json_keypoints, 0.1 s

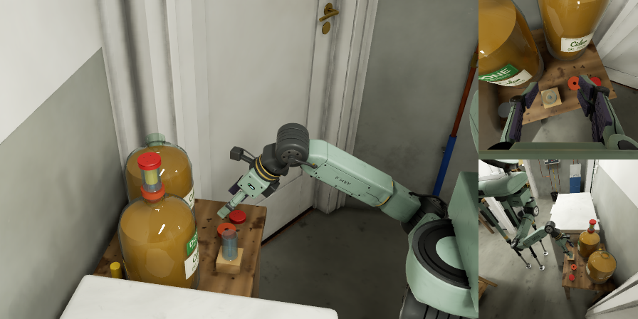R 619 -352 186, 55 -15 -82, -27 -96 -1, 70. Base. Camera 457 538 945, 13 -81 -57, -99 -16 0
{"arm": {"points": [552.8, -334.2, 284.8, 631.3, -308.4, 186.8, 606.7, -395.0, 185.6]}, "base": [0.0, 0.0, 0.000]}

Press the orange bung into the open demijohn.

{"arm": {"points": [567.2, -359.7, 245.4, 648.3, -344.1, 147.4, 613.8, -427.3, 146.9]}, "base": [-0.1, -0.2, 0.000]}
